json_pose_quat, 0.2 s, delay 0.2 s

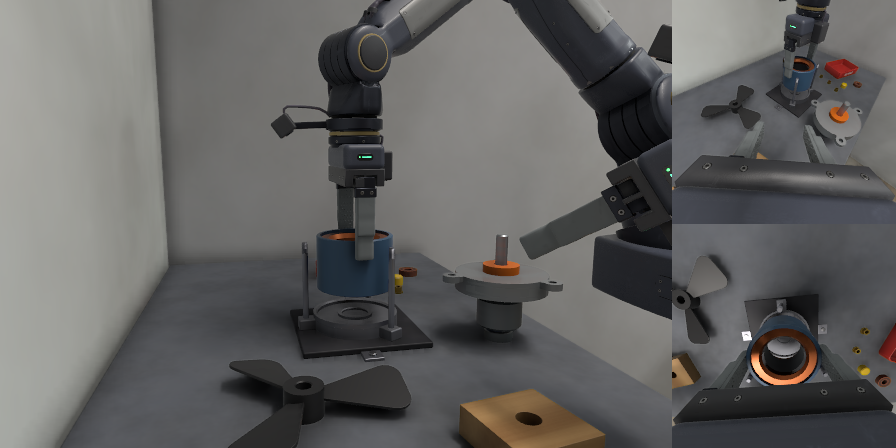R 512 -280 118, 0 0 -100, -25 -97 0, 96. L 444 -36 157, 35 -77 -53, -91 -41 0, 56. Base. Camera 790 266 235, -42 -90 -15, -91 42 -1
{"right": {"position": [0.512, -0.280, 0.118], "rotation": [0.000, 0.992, -0.125, 0.002], "gripper": 0.096}, "left": {"position": [0.444, -0.036, 0.157], "rotation": [0.262, 0.735, -0.474, 0.407], "gripper": 0.056}, "base": [0.000, 0.000, 0.000]}

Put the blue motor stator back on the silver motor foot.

{"right": {"position": [0.511, -0.280, 0.104], "rotation": [0.000, 0.992, -0.125, 0.001], "gripper": 0.086}, "left": {"position": [0.443, -0.036, 0.157], "rotation": [0.262, 0.735, -0.475, 0.407]}}
